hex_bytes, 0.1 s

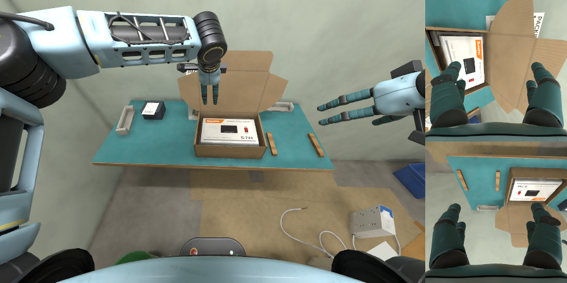R 343 232 271, 0 86 50, -100 0 0, 112, tips 19 -66 131, 19 66 131, -19 65 131, -19 -66 131. L -9 272 486, 0 79 62, -1 -62 79, 112, tips 18 66 131, 19 -66 131, -19 -66 131, -19 66 131. Base. Head 0 51. Camera 645, 0 78 62, 100 0 0

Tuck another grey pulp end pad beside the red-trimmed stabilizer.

80080080080080080000080080080080080080080080080080080080080080080080080080000080080080080080080080080080080080080090882E847800800
